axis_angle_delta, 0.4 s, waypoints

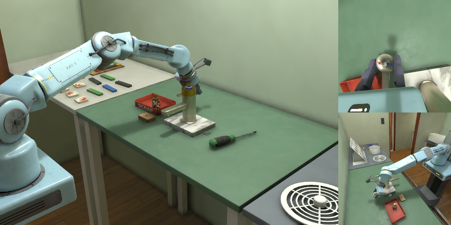R 859 113 89, 53 -2 -85, -5 -100 0, 39. Base. Camera -192 -950 680, 59 70 -42, 75 -66 -4

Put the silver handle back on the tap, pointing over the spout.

position: -6.8 -4.4 11.1; rotation: 0.04 0.14 0.99 10.2; gripper: 2.9
base: 0.0 0.0 0.0
